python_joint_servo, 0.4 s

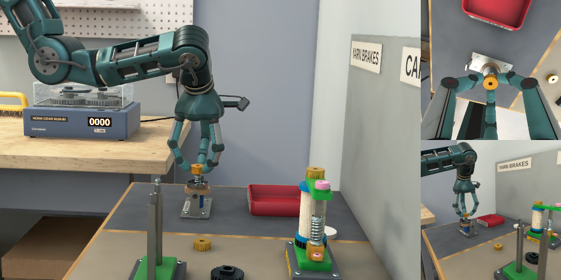R joints 35 23 81 41 -100 100, 474 -188 97, 0 0 -100, -59 -81 0, 31, tips 0 -24 152, 20 12 152, -20 12 152. Torso joints 811. Camera 105 -1197 365, 36 91 -20, 93 -36 3
arm.servo_j([0.607, 0.408, 1.414, 0.712, -1.752, 1.750])
arm.gripper.move(0.031)
arm.move_thumb(0.000, -0.024, 0.152)
arm.move_index(0.020, 0.012, 0.152)
arm.move_middle(-0.020, 0.012, 0.152)
torso.move(0.811)

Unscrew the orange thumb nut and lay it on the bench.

arm.servo_j([0.558, 0.268, 1.624, 0.475, -1.376, 2.405])
arm.gripper.move(0.034)
arm.move_thumb(0.000, -0.025, 0.152)
arm.move_index(0.022, 0.013, 0.152)
arm.move_middle(-0.022, 0.012, 0.152)
